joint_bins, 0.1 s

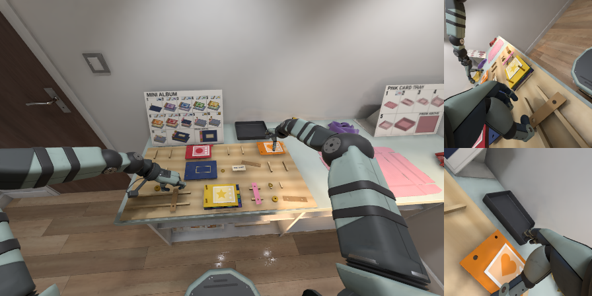R joints 107 19 20 51 12 -20 -29, 714 -301 64, 1 1 -100, 100 2 1, 81, tips 13 -23 96, 18 103 96, 3 103 98, -10 103 94. L joints 130 39 22 109 5 -29 -100, 452 168 69, 0 0 -100, -9 100 0, 21, tips 14 -15 90, 14 -61 91, 5 -37 61, -8 -34 55. Torso joints 679. Base. Camera 137 -5 615, 70 -4 -71, -6 -100 0

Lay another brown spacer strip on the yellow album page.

128 128 128 128 128 128 128 255 128 128 128 128 128 128 128 128 128 128 128 128 128 127 127 126 128 124 124 60 128 128 128 128 128 128 128 128 128 128 128 128 128 128 128 128
